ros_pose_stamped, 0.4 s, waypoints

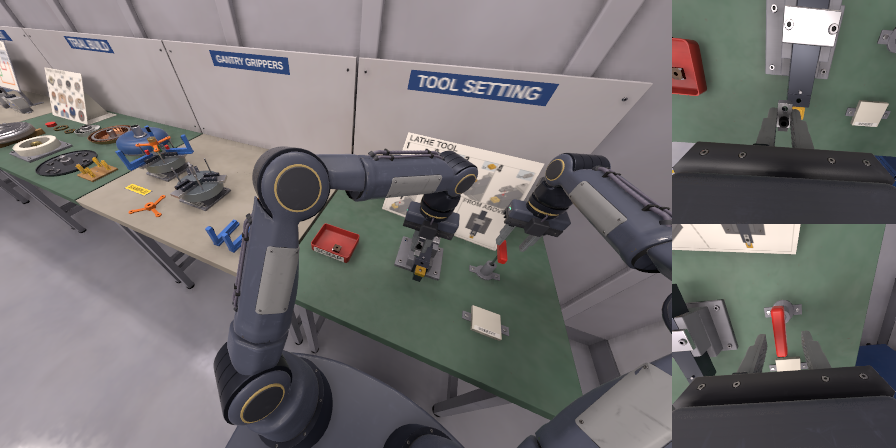R 590 -241 154, 0 0 -100, 0 -100 0, 45. L 472 -15 159, -1 1 -100, 0 -100 -1, 17. Base. Camera 47 32 627, 63 29 -72, 41 -91 0
right_pose: {position: {x: 0.5900, y: -0.2412, z: 0.1538}, orientation: {x: 1.000, y: 0.002, z: -0.002, w: 0.000}}
right_gripper: {position: 0.0455}
left_pose: {position: {x: 0.4724, y: -0.0150, z: 0.1586}, orientation: {x: -1.000, y: -0.002, z: 0.004, w: 0.004}}
left_gripper: {position: 0.0169}
base: {forward: 0.0000, left: 0.0000, turn_left: 0.000}

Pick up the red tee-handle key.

right_pose: {position: {x: 0.5901, y: -0.2409, z: 0.1540}, orientation: {x: 1.000, y: 0.002, z: -0.001, w: 0.001}}
left_pose: {position: {x: 0.4762, y: -0.0413, z: 0.1214}, orientation: {x: -1.000, y: -0.001, z: 0.003, w: 0.001}}
left_gripper: {position: 0.0000}
base: {forward: 0.0001, left: 0.0002, turn_left: 0.000}
